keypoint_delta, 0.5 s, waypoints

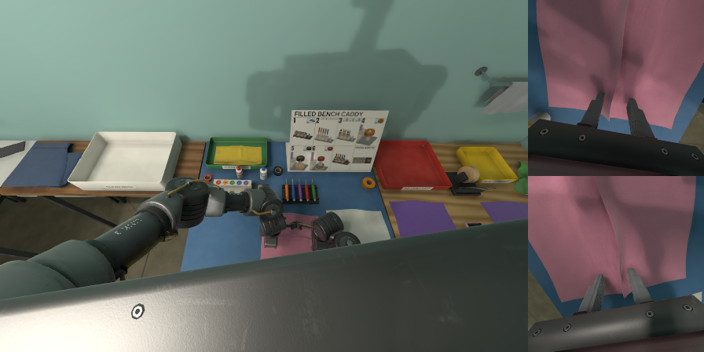R 204 826 183, 0 100 0, 7 0 100, 38. L 28 826 195, 1 100 0, -7 0 -100, 38. Camera 845, 0 86 51, 100 0 0

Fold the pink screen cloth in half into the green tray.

R500508500 L500508501
